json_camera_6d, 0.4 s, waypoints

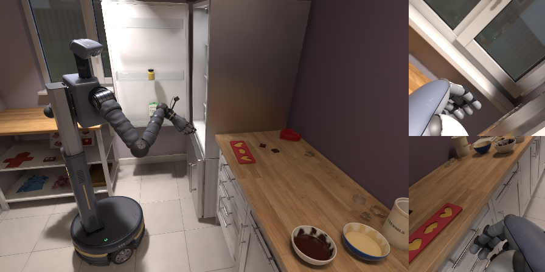R -72 -46 1448, 64 40 66, 46 49 -74, 64, tips 16 -12 123, 21 68 125, 4 68 125, -12 50 119, -25 51 105. L -896 -386 2107, 76 -18 62, 64 37 -68, 57, tips 15 -10 125, 21 -83 125, 4 -83 125, -13 -83 121, -28 -85 109. Base. Camera 764, 2 -89 -45
{"right": {"position": [-0.072, -0.046, 1.448], "rotation": [0.619, -0.775, -0.128, 0.457, 0.488, -0.744], "gripper": 0.064, "thumb": [0.016, -0.012, 0.123], "index": [0.021, 0.068, 0.125], "middle": [0.004, 0.068, 0.125], "ring": [-0.012, 0.050, 0.119], "little": [-0.025, 0.051, 0.105]}, "left": {"position": [-0.896, -0.386, 2.107], "rotation": [0.104, -0.912, -0.396, 0.638, 0.367, -0.677], "gripper": 0.057, "thumb": [0.015, -0.010, 0.125], "index": [0.021, -0.083, 0.125], "middle": [0.004, -0.083, 0.125], "ring": [-0.013, -0.083, 0.121], "little": [-0.028, -0.085, 0.109]}, "base": [0.000, 0.000, 0.000]}

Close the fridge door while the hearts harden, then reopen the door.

{"right": {"position": [-0.071, -0.046, 1.448], "rotation": [0.620, -0.774, -0.127, 0.456, 0.488, -0.744], "gripper": 0.064, "thumb": [0.016, -0.011, 0.124], "index": [0.021, 0.068, 0.125], "middle": [0.004, 0.067, 0.125], "ring": [-0.012, 0.051, 0.119], "little": [-0.024, 0.050, 0.106]}, "left": {"position": [-0.915, -0.459, 2.226], "rotation": [0.151, -0.905, -0.398, 0.397, 0.425, -0.814], "gripper": 0.057, "thumb": [0.015, -0.010, 0.124], "index": [0.021, -0.083, 0.125], "middle": [0.004, -0.083, 0.125], "ring": [-0.013, -0.083, 0.121], "little": [-0.028, -0.085, 0.109]}, "base": [0.000, 0.000, 0.000]}
